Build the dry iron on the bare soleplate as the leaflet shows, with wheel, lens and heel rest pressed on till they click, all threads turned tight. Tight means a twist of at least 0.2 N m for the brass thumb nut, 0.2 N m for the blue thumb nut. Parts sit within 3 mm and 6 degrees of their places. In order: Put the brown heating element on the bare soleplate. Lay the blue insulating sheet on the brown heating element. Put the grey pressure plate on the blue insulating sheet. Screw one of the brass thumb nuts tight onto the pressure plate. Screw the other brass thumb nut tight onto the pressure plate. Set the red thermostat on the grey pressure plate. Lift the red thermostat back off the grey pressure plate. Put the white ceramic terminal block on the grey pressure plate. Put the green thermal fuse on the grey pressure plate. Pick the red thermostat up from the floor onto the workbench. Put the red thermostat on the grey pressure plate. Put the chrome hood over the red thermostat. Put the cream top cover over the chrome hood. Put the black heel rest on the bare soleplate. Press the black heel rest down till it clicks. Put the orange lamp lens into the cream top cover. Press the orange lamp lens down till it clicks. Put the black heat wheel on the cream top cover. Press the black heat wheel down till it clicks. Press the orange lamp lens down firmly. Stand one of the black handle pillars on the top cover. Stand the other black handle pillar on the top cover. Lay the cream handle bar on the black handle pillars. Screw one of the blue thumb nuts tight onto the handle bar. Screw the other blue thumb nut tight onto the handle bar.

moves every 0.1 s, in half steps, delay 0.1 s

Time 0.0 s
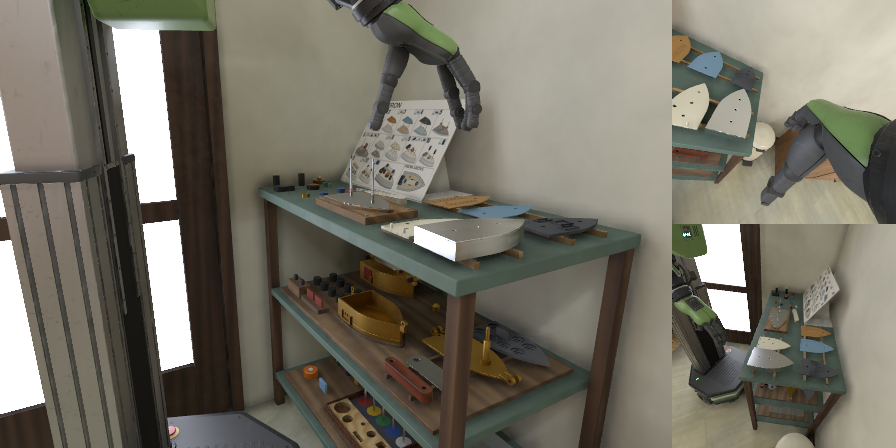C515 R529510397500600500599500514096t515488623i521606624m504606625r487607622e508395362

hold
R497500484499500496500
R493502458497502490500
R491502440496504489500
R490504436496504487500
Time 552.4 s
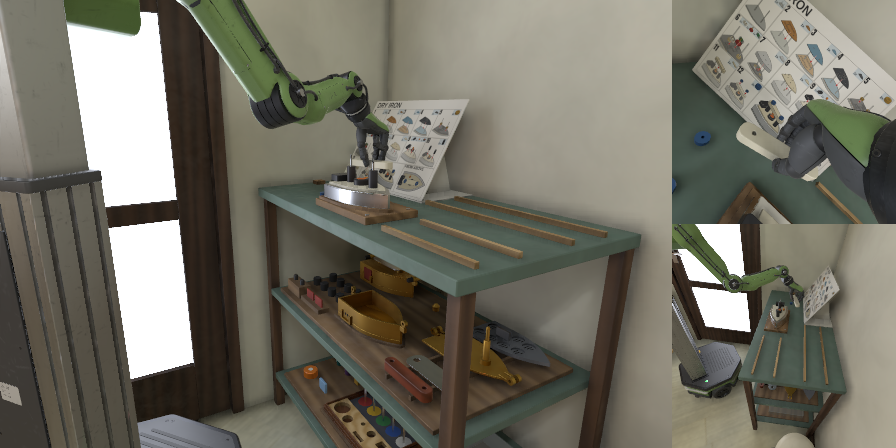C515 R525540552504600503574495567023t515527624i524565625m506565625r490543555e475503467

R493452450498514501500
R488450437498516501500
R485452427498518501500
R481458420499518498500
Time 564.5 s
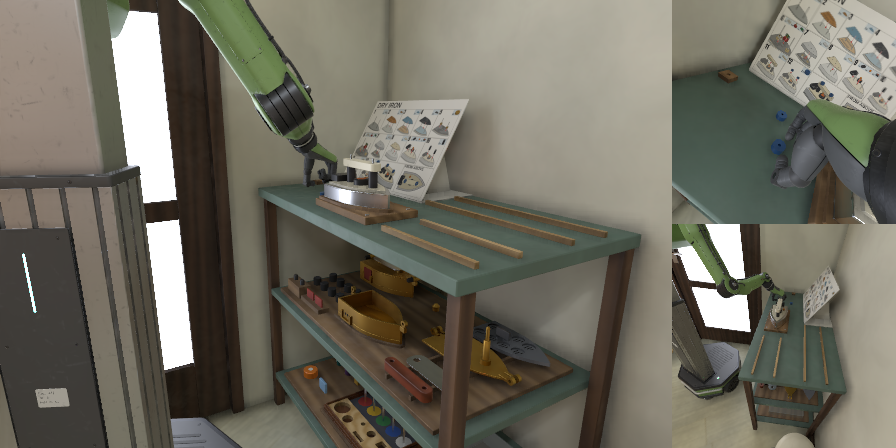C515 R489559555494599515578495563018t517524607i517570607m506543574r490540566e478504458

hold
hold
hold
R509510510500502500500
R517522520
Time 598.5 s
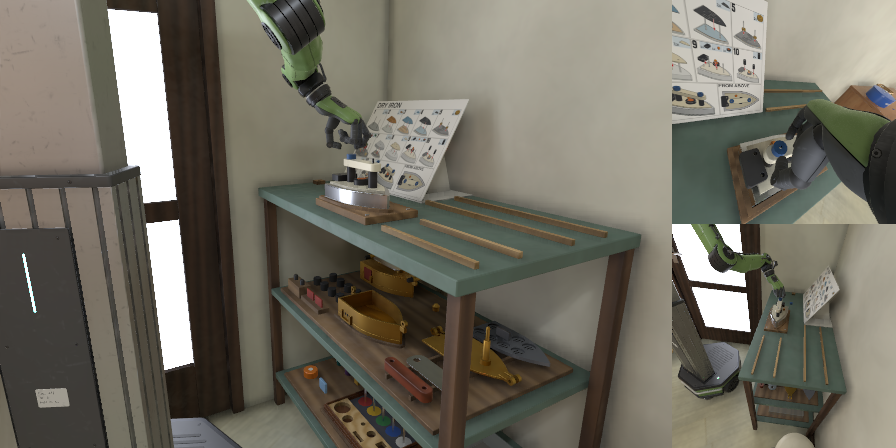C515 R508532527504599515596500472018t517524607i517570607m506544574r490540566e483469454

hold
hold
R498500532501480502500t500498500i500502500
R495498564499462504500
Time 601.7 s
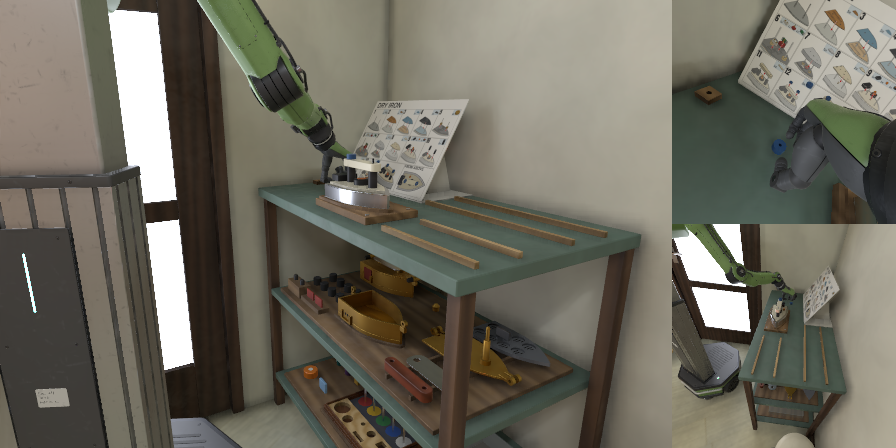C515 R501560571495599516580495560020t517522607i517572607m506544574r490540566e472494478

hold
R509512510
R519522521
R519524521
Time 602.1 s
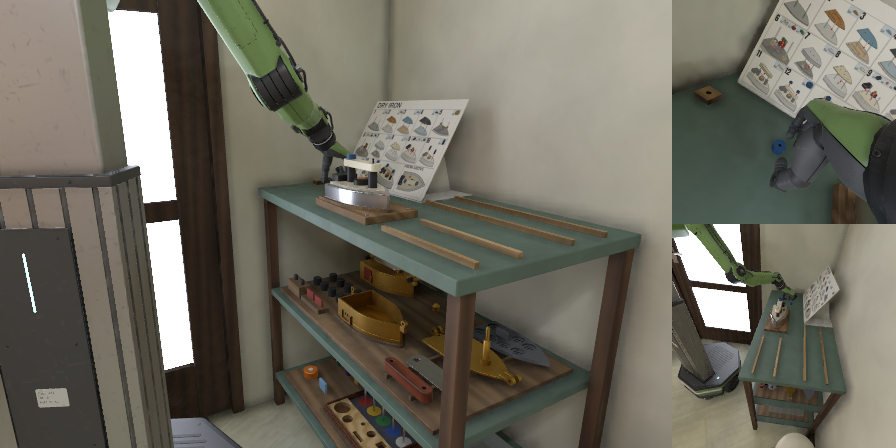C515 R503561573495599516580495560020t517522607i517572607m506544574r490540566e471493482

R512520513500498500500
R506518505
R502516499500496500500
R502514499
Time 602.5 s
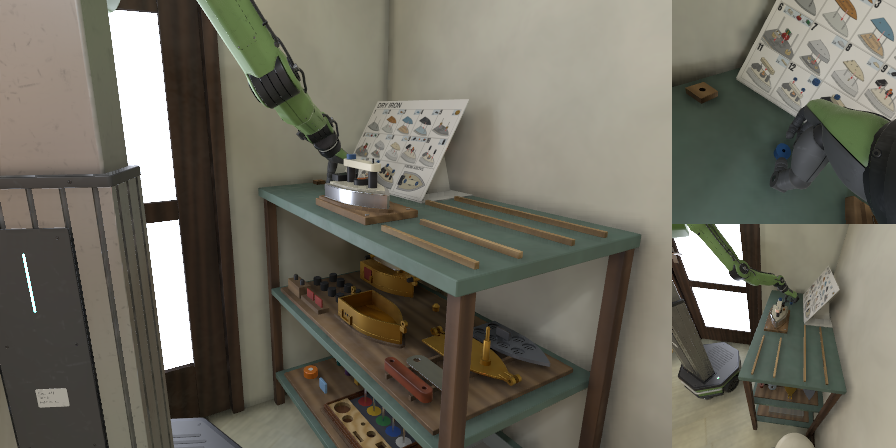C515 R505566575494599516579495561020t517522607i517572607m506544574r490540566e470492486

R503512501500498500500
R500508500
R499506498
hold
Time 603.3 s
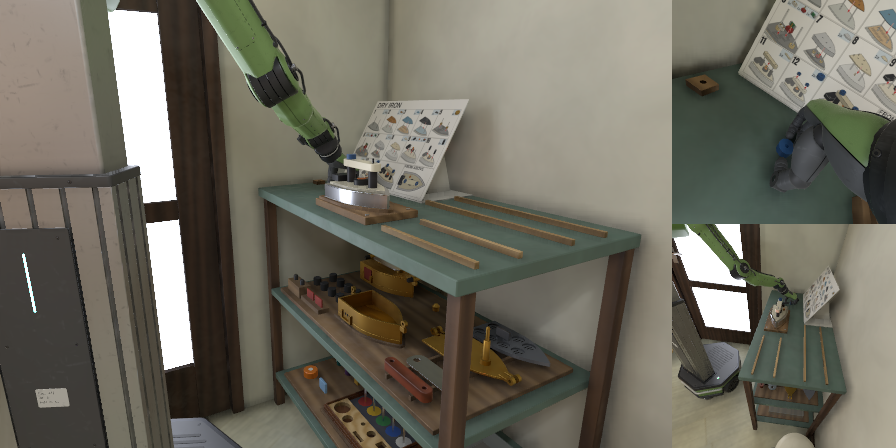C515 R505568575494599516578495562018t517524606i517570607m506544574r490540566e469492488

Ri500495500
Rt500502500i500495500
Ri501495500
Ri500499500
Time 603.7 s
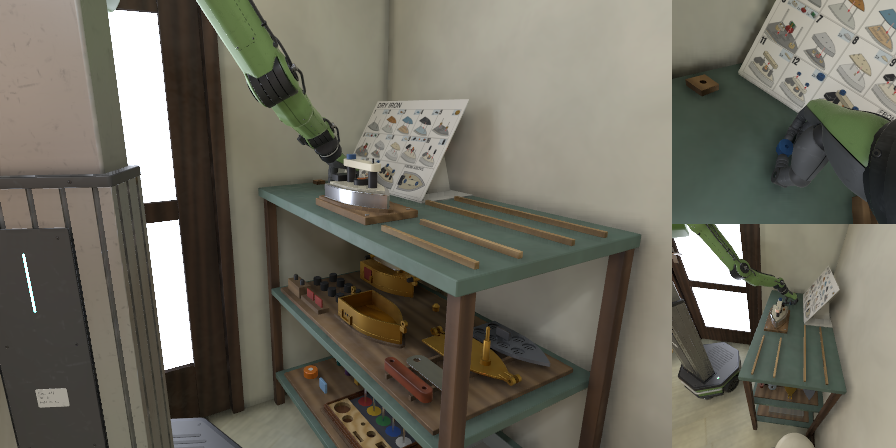C515 R505568575494599516578495562011t517527607i518564608m506544574r490540566e469492488

Rt500501499i500498499
Rt501504498i501496498m500500497r500500497
Rt501506497i501493496
Ri501493497m500500497r500500497
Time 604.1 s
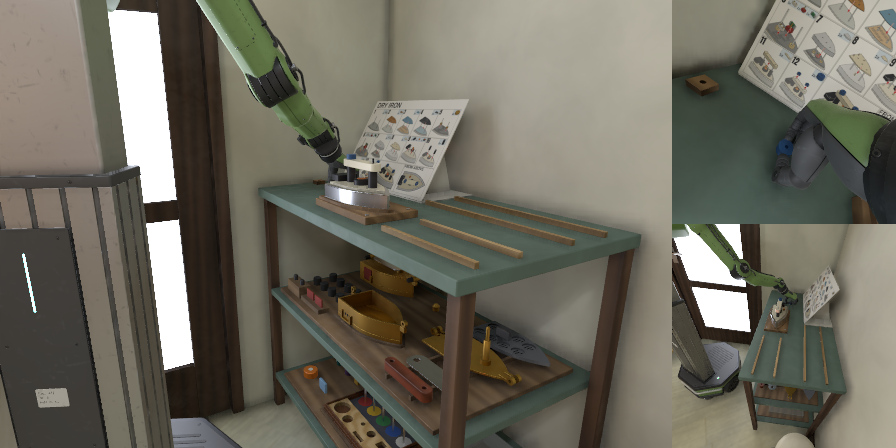C515 R505568575494599515578495562010t517528606i518563607m506544572r490540564e469492488

Rt501507497i501492497m500500497r500500497
Rm500500497
Rm500500497r500500497
Rm500500497r500501497
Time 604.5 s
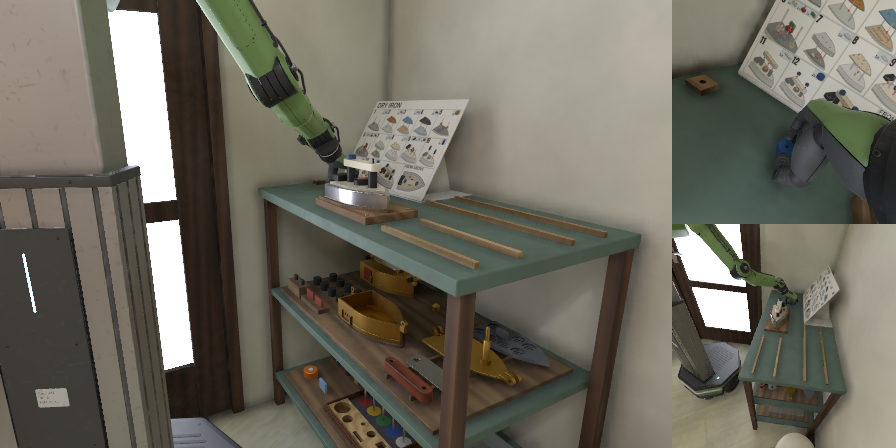C515 R505568575494599516578495562009t517529606i518563607m506544569r490540561e469492488

hold
Rm500500497r500501497
hold
R500496500
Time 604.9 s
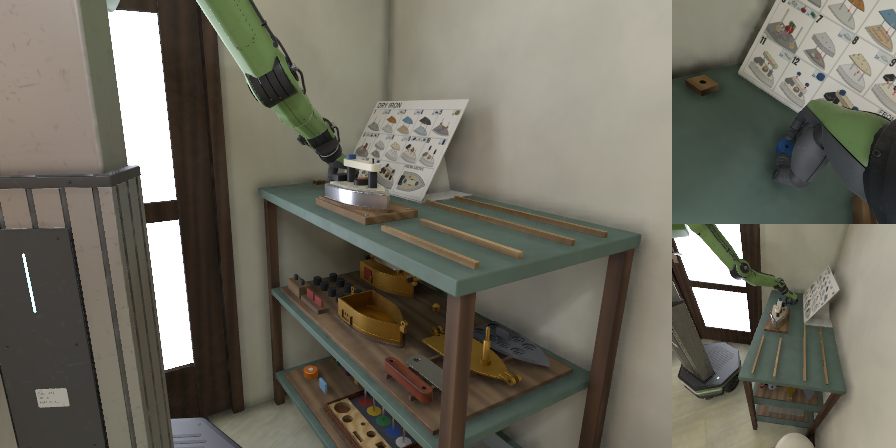C515 R505568575494599516578495562009t517529607i518563608m506544565r490541557e469492488

R500494500m500501498r500501499
hold
hold
hold
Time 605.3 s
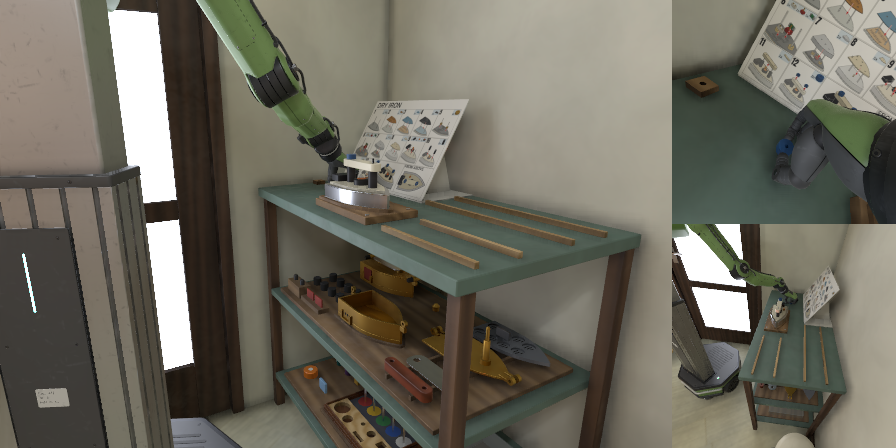C515 R505567575494599516578495562010t517529607i518563608m506545563r490542556e469492487

R500496500
R500482500e500482500
R500466500e499464503
R499454503e499454503
R498458501e499458503
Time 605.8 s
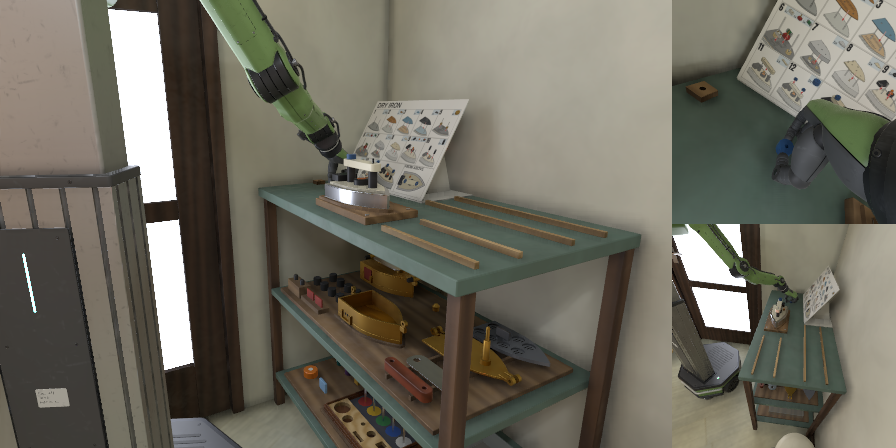C515 R505562575494599516578495562010t517529607i518563608m506545563r490543556e469486487

R500470500e500468500
Re500486500
hold
hold
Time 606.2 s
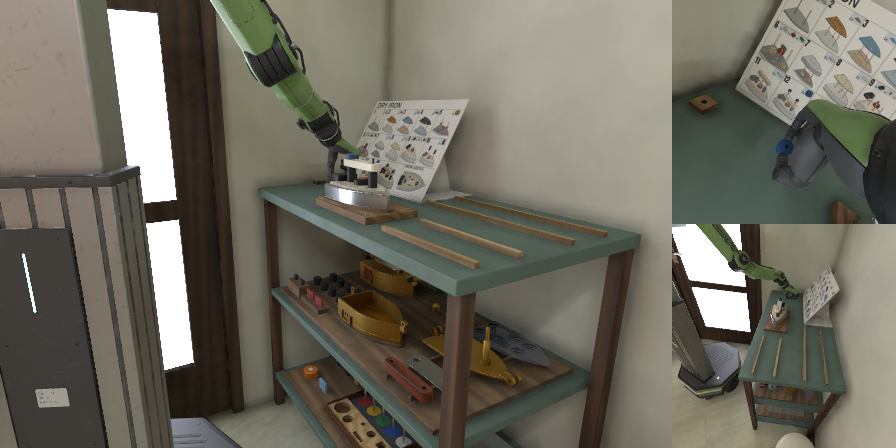C515 R505557575494599516578495562010t517529607i518563608m506545563r490543556e469481487

hold
R501498497
R512492486501500497500
R526488471503504497500
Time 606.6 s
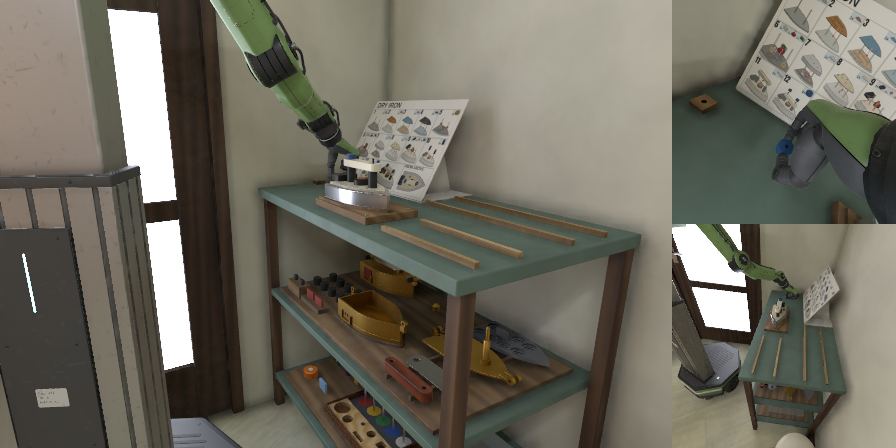C515 R505557575494599516578495562010t517529607i518563608m506545563r490543556e469482487

R539482456505506496500
R548476445505506494500
R553468435504508492500
R554462433504508492500
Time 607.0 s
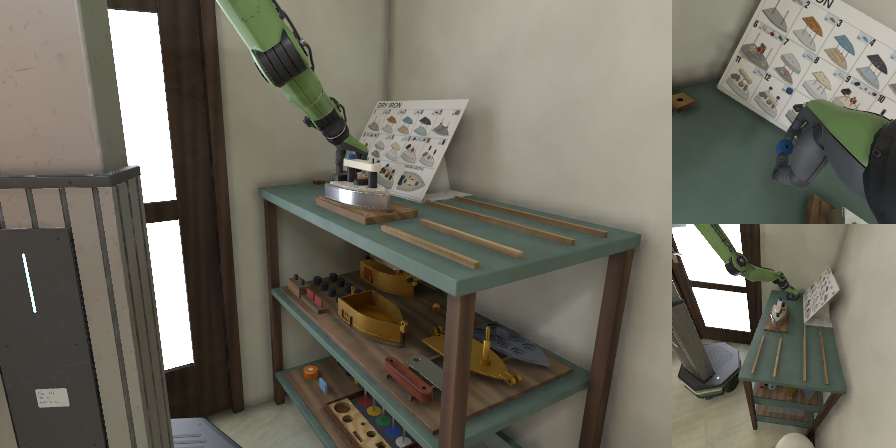C515 R515553565499598519581489558010t517529607i518563608m506545563r490543556e479481472

R548462434504506492500
R541464439505504494500
R527472447503504495500
R515480460
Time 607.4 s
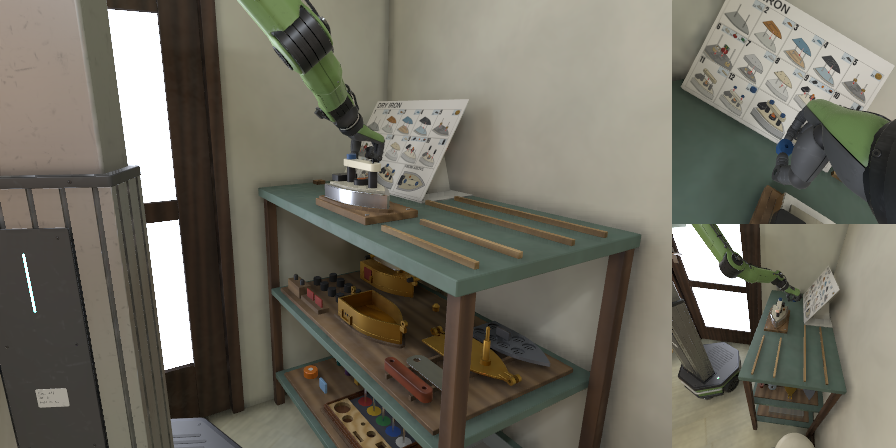C515 R525545551505597522582484554010t517529607i518563608m506545563r490543556e490473458

R505490477
hold
hold
R498500501
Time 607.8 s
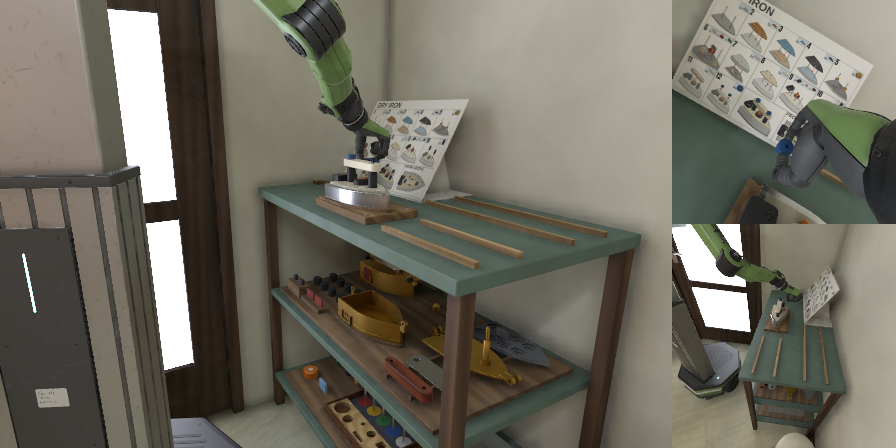C515 R526543547506597522583483554010t517529607i518563608m506545563r490543556e492471455

B500500499
B500500489
B500500472
R501500497 B500500455
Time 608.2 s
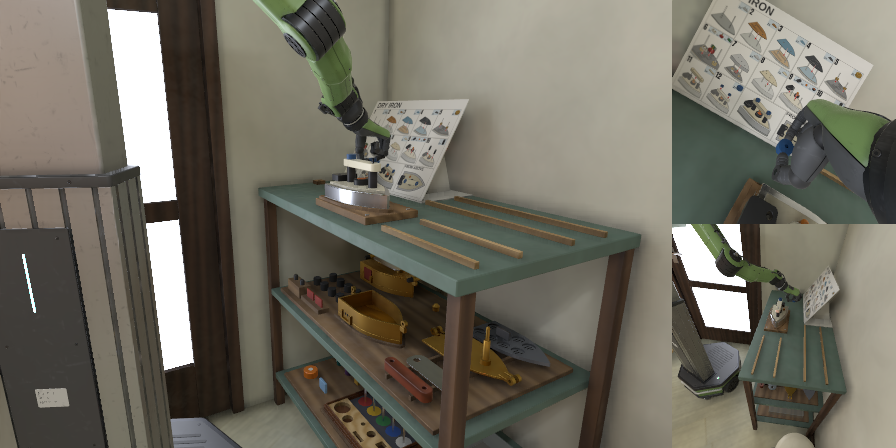C515 R528543545506597521584483552010t517529607i518563608m506545563r490543556e493471452

R503500495 B500500447
B500500451
B500500465
B500500485
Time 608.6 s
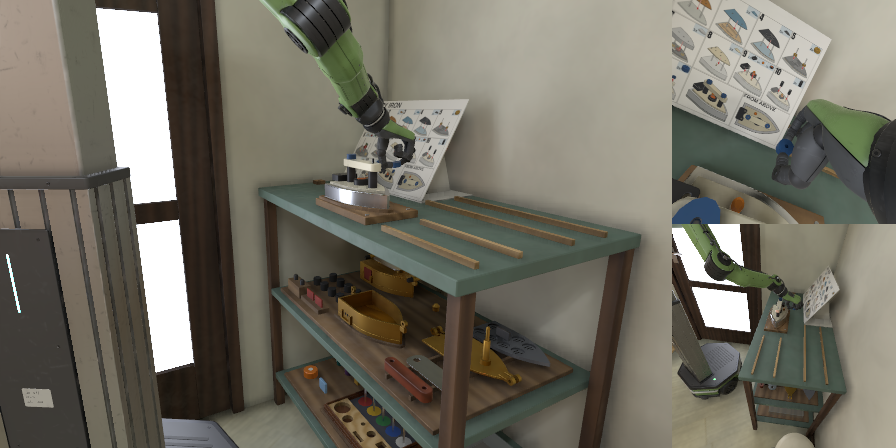C515 R542543523509597521590483540010t517529607i518563608m506545563r490543556e494471437

R497500505
R497500505
hold
hold
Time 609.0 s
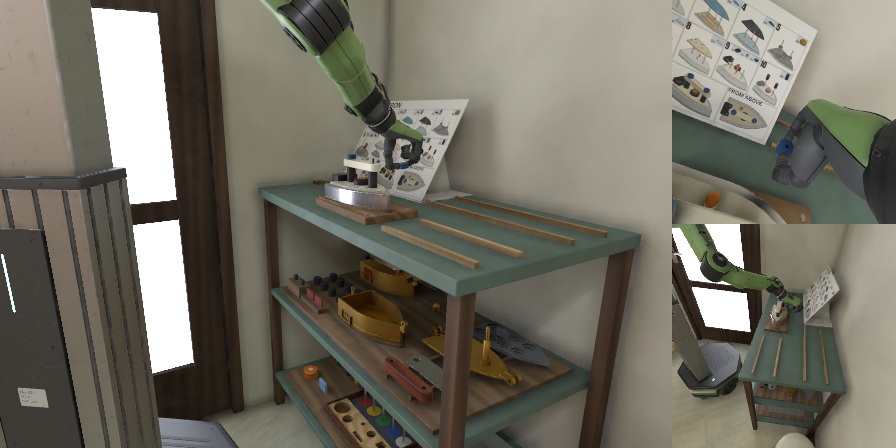C515 R543543521510597520591483538010t517529607i518563608m506545563r490543556e494471437

hold
R496482493502502499500
R489464485502506499500
R483448474504508499500
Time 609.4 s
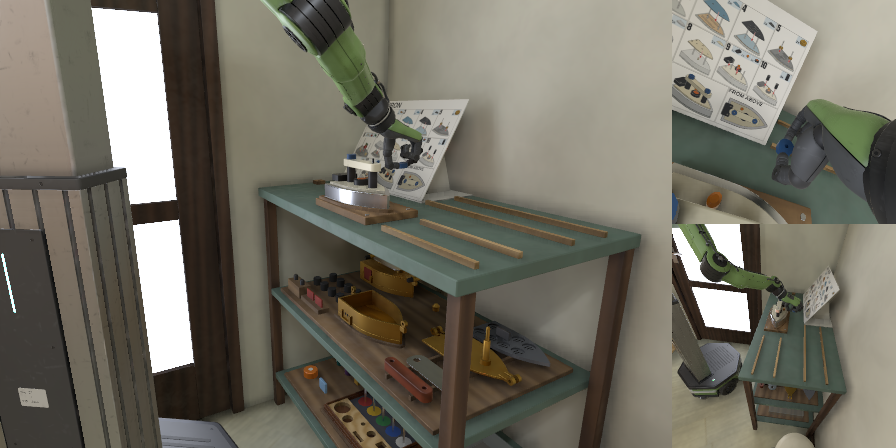C515 R543542521510597521591483538010t517529607i518563608m506545563r490543556e494470436

R474442464504508501500
R460444454503502501500
R448454447502496506500
R439480452497488509500
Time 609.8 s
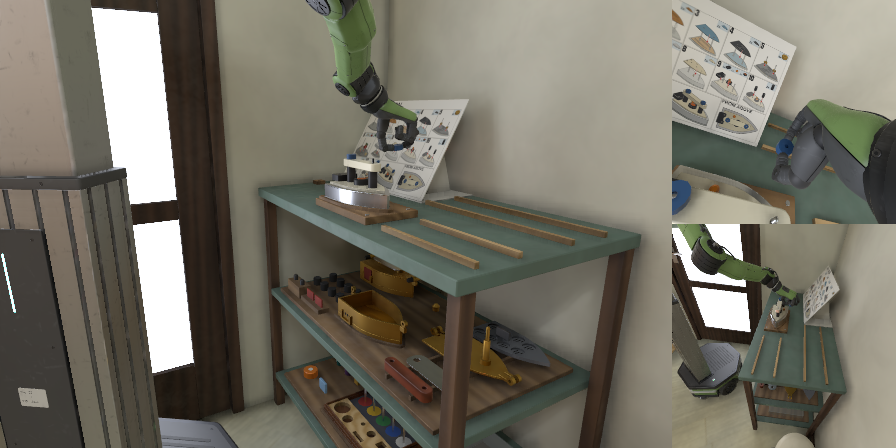C515 R536528512510597523592482534010t517529607i518563608m506545563r490543556e506450425

R437508461493482513500
R448524475493482511500
R464528486494484506500
R479520494497490503500
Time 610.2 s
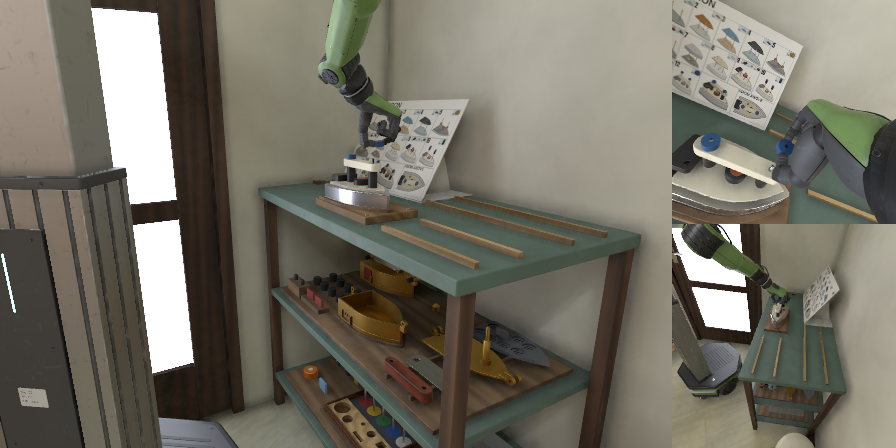C515 R524530506501598520589490545010t517529607i518563608m506545563r490543556e507446422

Rt500507497r500501500
hold
hold
hold
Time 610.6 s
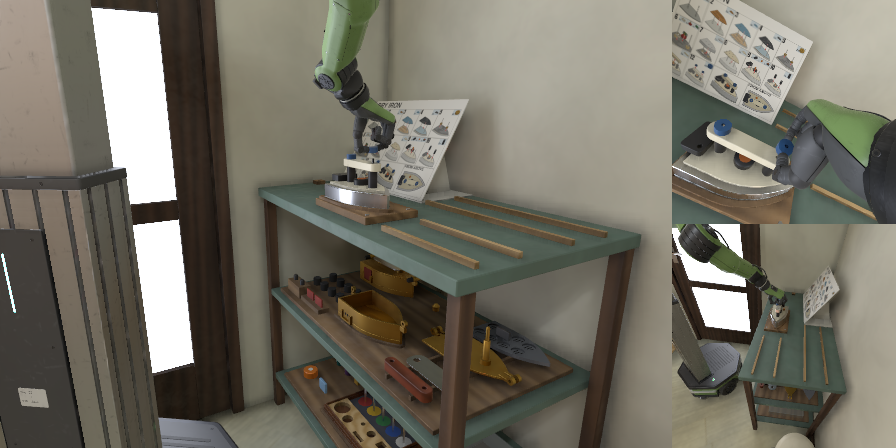C515 R523532505500598519587491548010t517529607i518563608m506545563r490543556e507447421

hold
R501498497
hold
hold
hold
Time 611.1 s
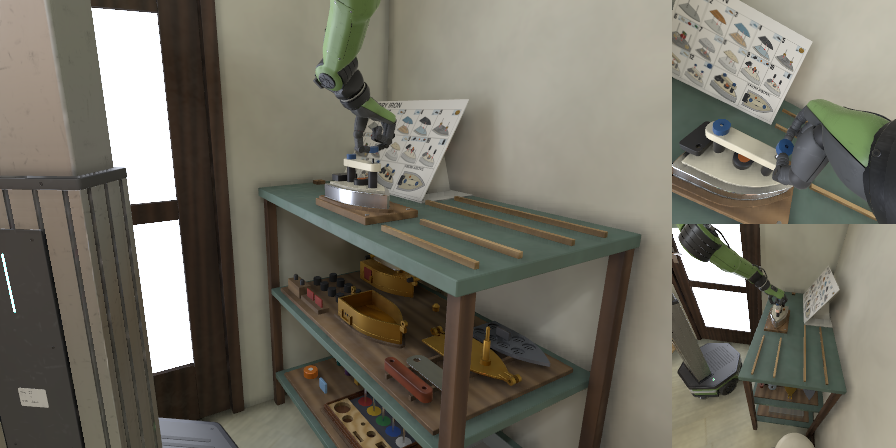C515 R523531505500598519587491548010t517529607i518563608m506545563r490543556e507446422

R500508500
R498516501
R498514501
R501510502
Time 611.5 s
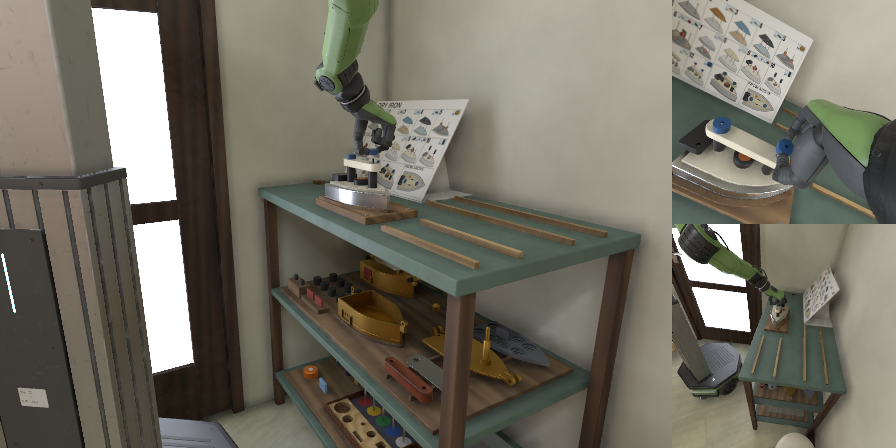C515 R523533505499598519587491548010t517529607i518563608m506545563r490543556e505449421

R501508502500500500500
R500508500
R500508500
R500508500
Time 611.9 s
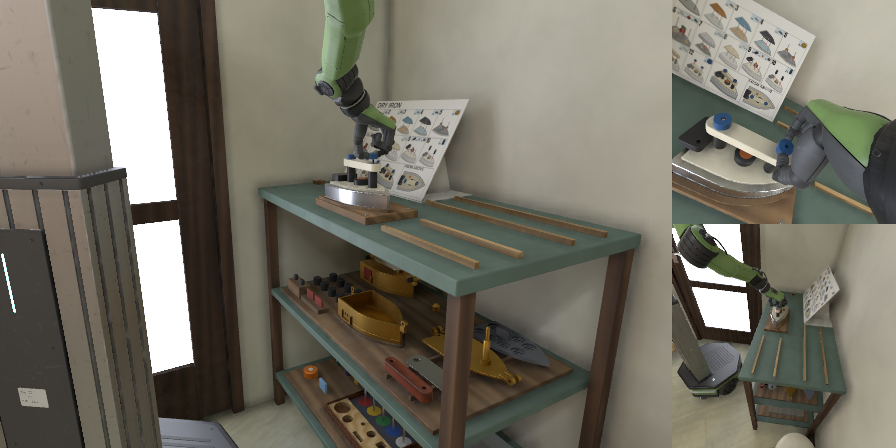C515 R523535505499598519588492548010t517529607i518563608m506545563r490543556e503452420

R498508501
R498506501
hold
R500500500
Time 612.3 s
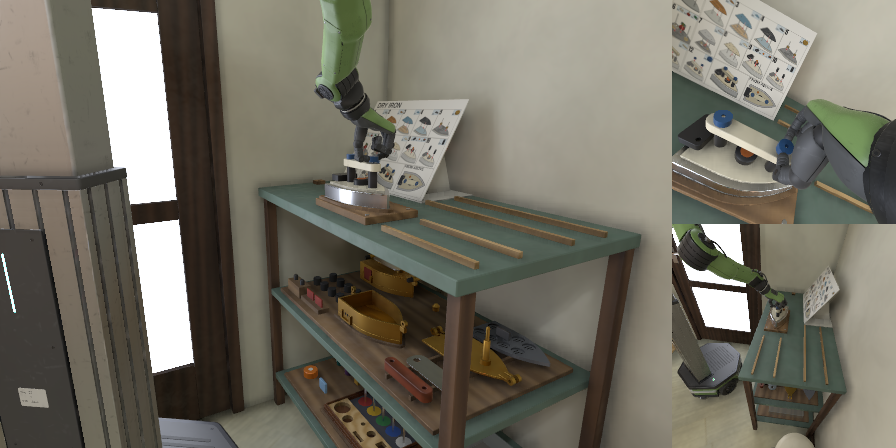C515 R523537505499598519588492548010t517530606i518564608m506545563r490543556e502454420

hold
hold
R498500501499516498500
R498500501497534499500t500504498i501493498
R498500501498540501500t500501499i500498499
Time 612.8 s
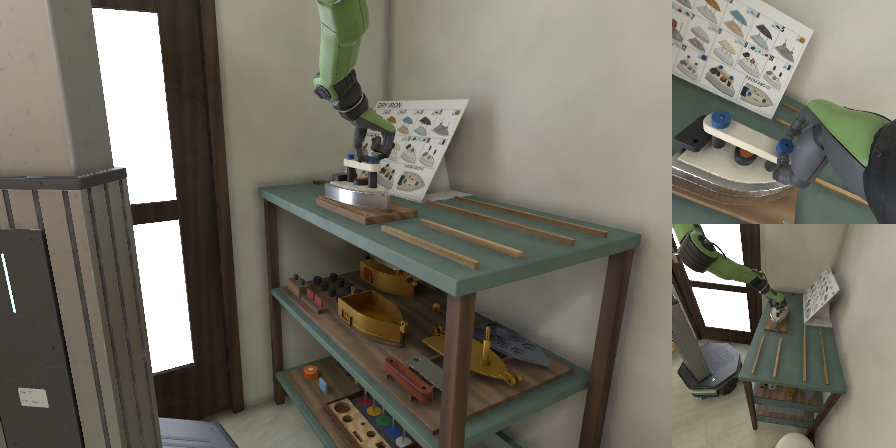C515 R523537505501598518593492537009t516530606i517564608m506545563r490543556e500458420

R495500504499538503500t500499500i500501500
R482502516499524503500t500497501i500502500
R472502524499510504500t500495501i500502500
R485500505i500500499
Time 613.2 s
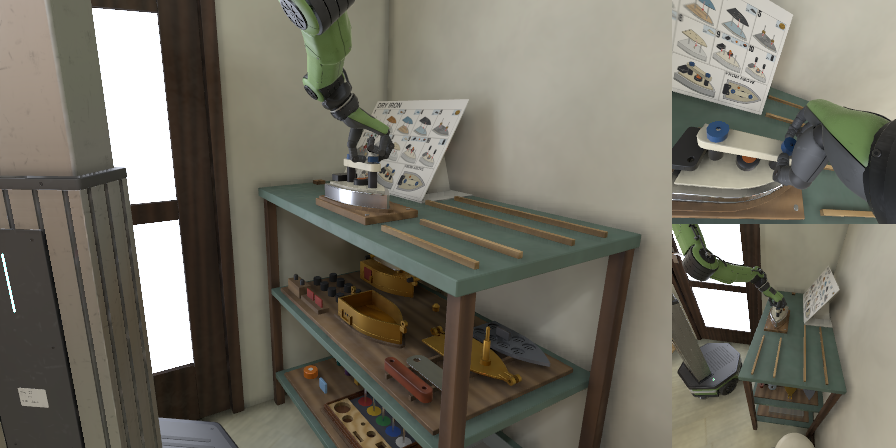C515 R520538508502599517598495520014t516527606i517568609m506545563r490543556e493467424

R505498475499500498500
R508500458
R500500454500500500500
R520496471501502497500
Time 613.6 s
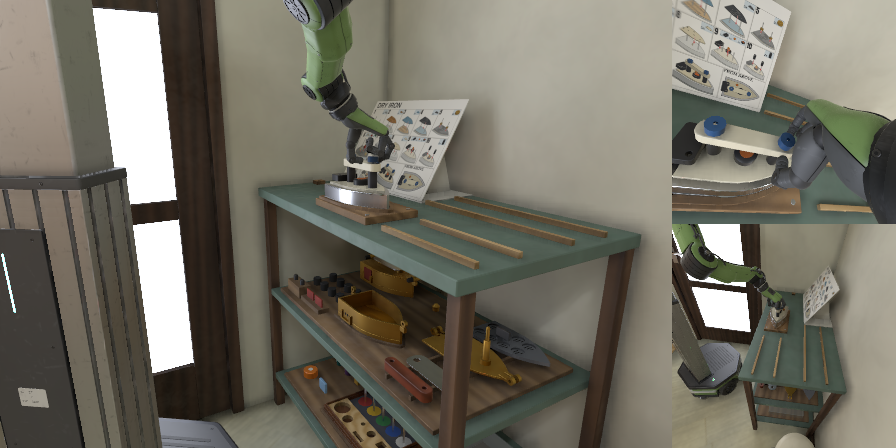C515 R521538501502599516598495520018t516525607i517572609m506545563r490543556e496462420

R544494499503502495500i500495499
R529498524503500495500i500499500m500499504r500498504
R499500538m500498507r500497506
R495498544500500500500t501500500i500501500m500498507r500497507
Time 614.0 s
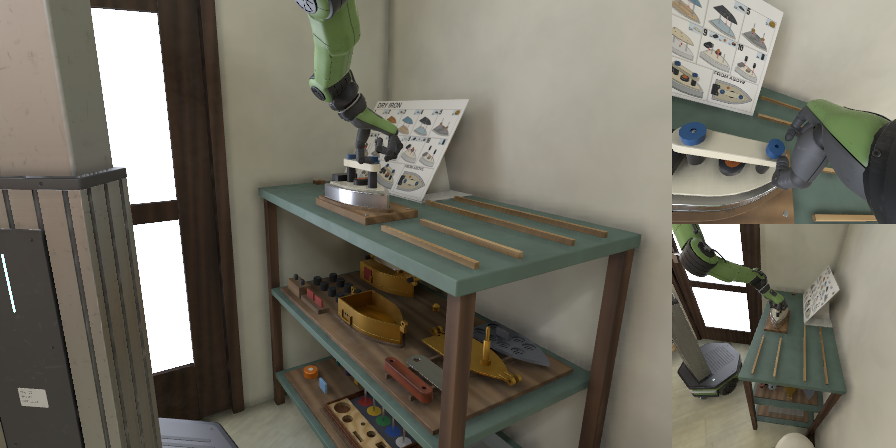C515 R525538504504598517598492520016t515525607i517568608m506543567r490541559e497462422

R499496544m500500505r500499505
R479500528499500503500t504502499m500501503
R458506505498500507500
R472504479t501501500m500500502r500500501
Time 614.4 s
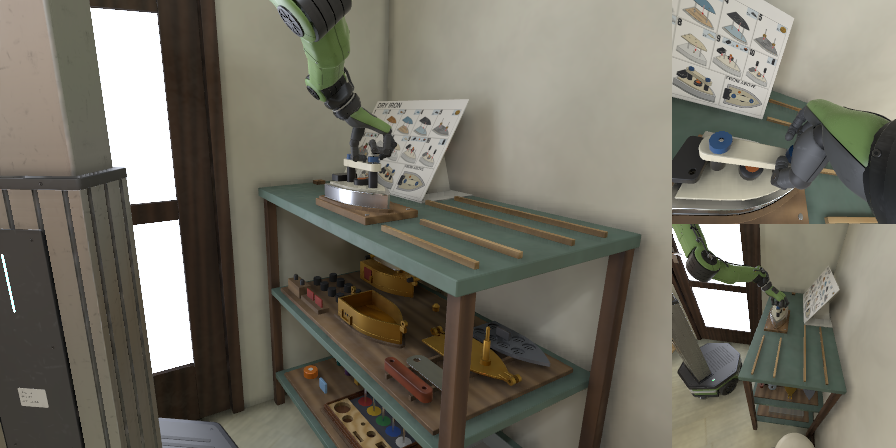C515 R520538510503599517598494520016t518525606i517569608m506543572r490540564e493468425

R499500463500500500500r500500501
R503498455t499500500r500500501
R500500454m500500501r500500501
R521498472501500497500i500494498
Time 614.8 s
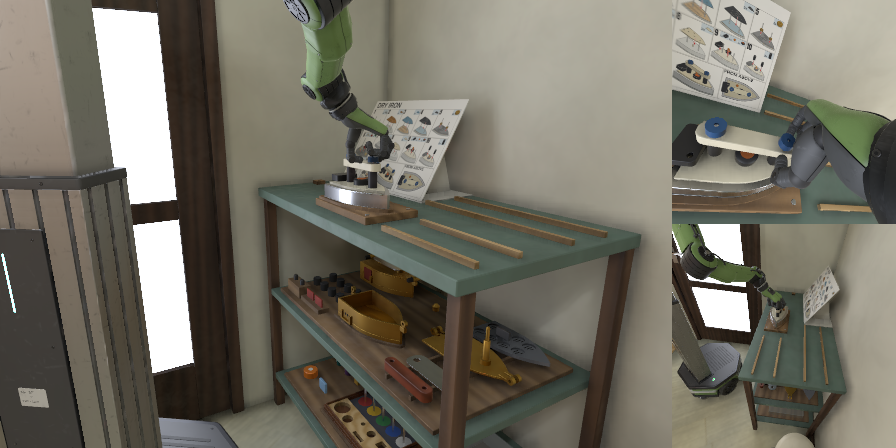C515 R520538502502599516598495520017t517526606i517573609m506543573r490540565e497462420

R543496497503500495500i501494498
R528498523i500498499
R499500538i500501500
R494498546500500500500
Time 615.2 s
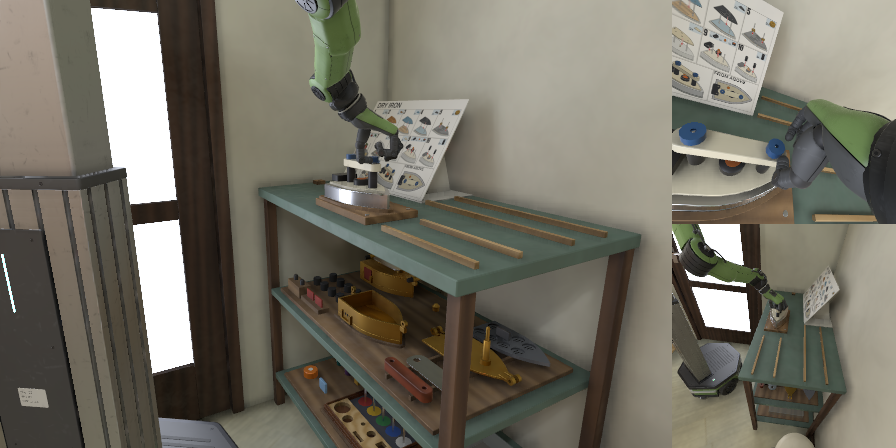C515 R526538503505598517598492520015t515525606i517567607m506543574r490540566e498460421

R500498546t504500501
R482502529499502503500t504501500
R459504504498500507500
R472500477t500501499
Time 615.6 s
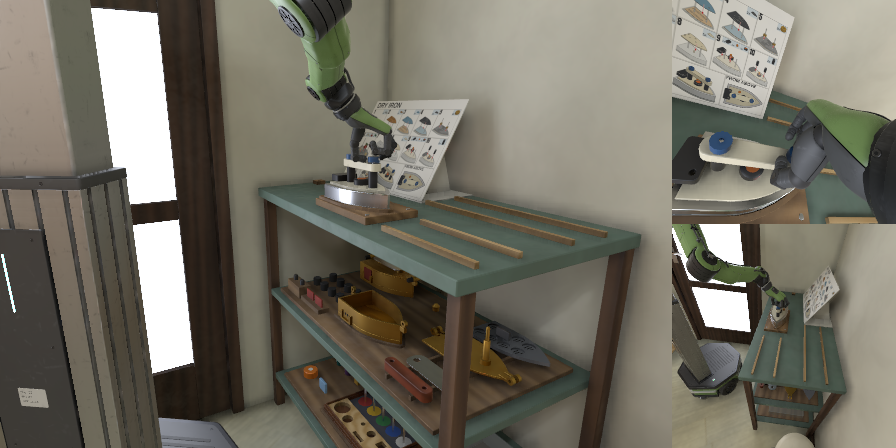C515 R521538510502599517598494520016t518525607i517569607m506543574r490540566e493468425

R498498461500500500500
R503500455t499500500
R500502454498502501500i499497499
R521500472499500498500i500494499
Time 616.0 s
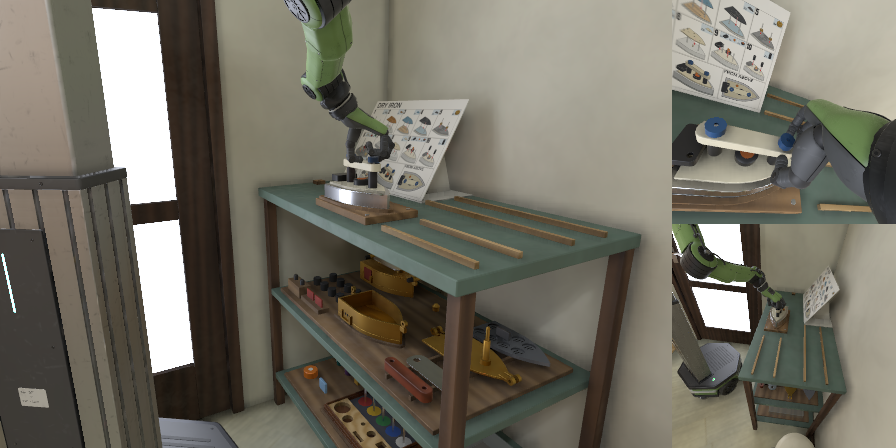C515 R521538501502599516598495520018t517525606i517573608m506543574r490540566e497461420

R542496499503500495500i501494499
R528496523i500498500
R499498538i500501500
R495498545500500500500i500501500
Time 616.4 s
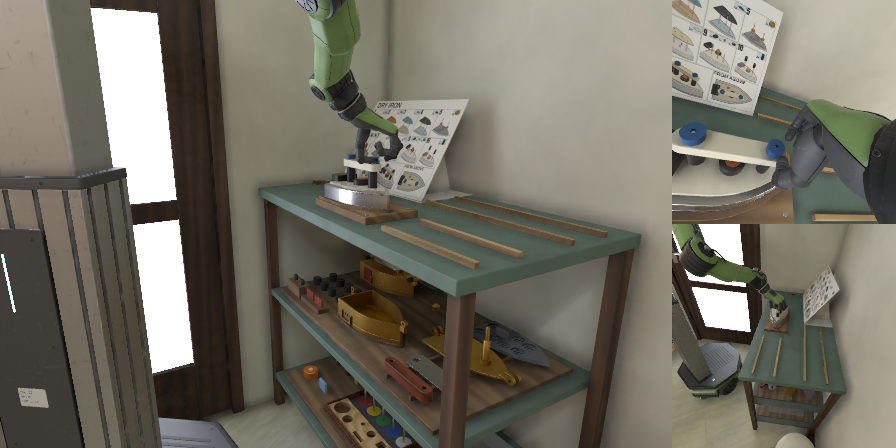C515 R525537504505598517598492520016t514524606i517568608m506543574r490540566e497462422

R500498546
R481502527499500503500t503502499
R457506503498500507500
R470502478
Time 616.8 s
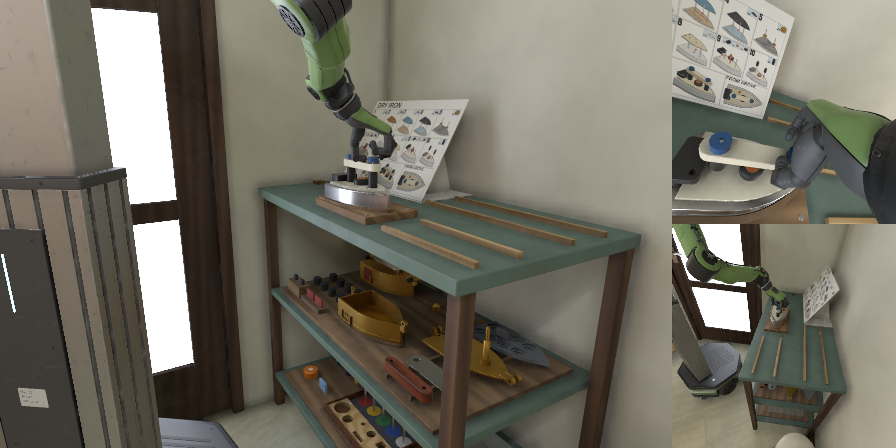C515 R522538510503599517598493520016t517525607i517569608m506543574r490540566e494467426

R499498463500500500500t499500500
R505500456t499500500
R501502451498502501500
R520500471499502498500i500495499
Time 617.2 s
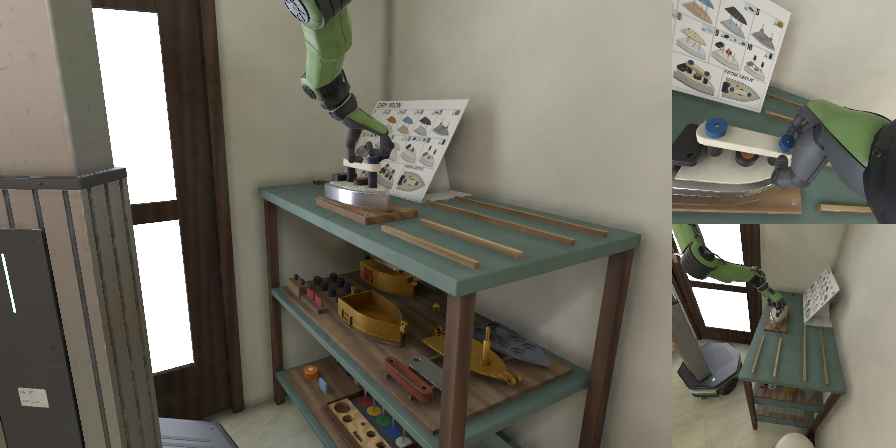C515 R521538502502599516598495520017t517526606i517573609m506543574r490540566e497462420

R543494497503500495500i500494498
R528496523503500495500i500498500
R499500538i499500500
R494500546t501500500i500501500
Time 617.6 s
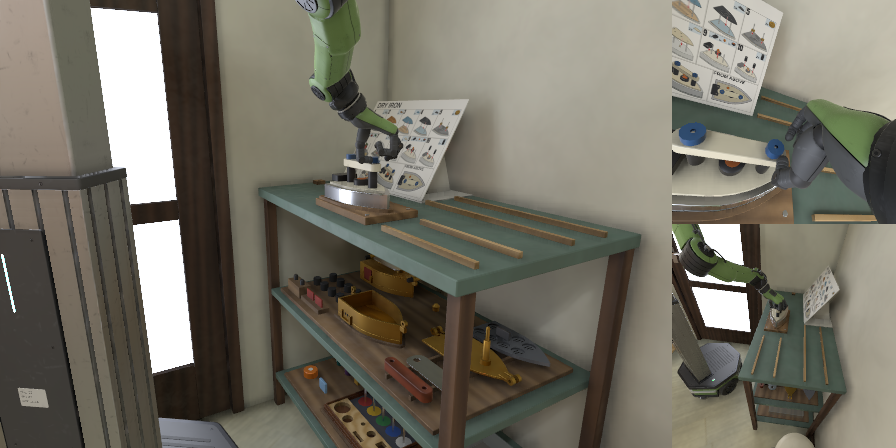C515 R525537504505598517598492520016t514525606i517568608m506543574r490540566e497462422

R500498546i500501500
R482502529499500503500t504501499
R458504505498500507500t503502498
R470502478t501501500
